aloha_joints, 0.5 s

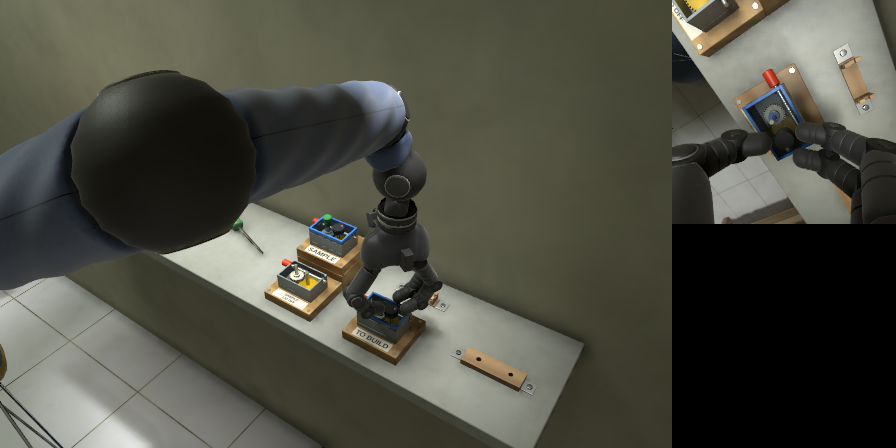R joints -17 120 3 107 -68 23 149, 584 -675 69, -5 1 -100, 83 -55 -4, 22, tips 0 -24 158, 15 21 159, -15 21 159. Torso joints 614. Base. Camera -1 -1021 758, 63 49 -60, 59 -81 -4
[-0.304, 2.090, 0.050, 1.862, -1.186, 0.408, 2.607, 0.15, 0.000, -0.024, 0.158, 0.015, 0.021, 0.159, -0.015, 0.021, 0.159, 0.614, 0.000, 0.000, 0.000]

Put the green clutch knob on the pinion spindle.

[-0.288, 2.102, 0.052, 1.862, -1.198, 0.427, 2.589, 0.16, 0.000, -0.024, 0.159, 0.015, 0.023, 0.160, -0.015, 0.023, 0.160, 0.614, 0.000, 0.000, 0.000]
